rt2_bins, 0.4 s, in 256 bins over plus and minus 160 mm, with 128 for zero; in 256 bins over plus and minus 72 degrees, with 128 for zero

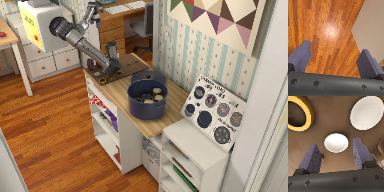R 420 -172 891, 0 0 -100, -69 72 0, 65. L 596 338 1024, 0 0 -100, 0 -100 0, 94. Base. Camera -654 -1792 2083, 52 60 -62, 76 -66 0

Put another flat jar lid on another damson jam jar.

0 128 128 116 128 128 128 131 128 128 128 128 128 128 0 128 128 128
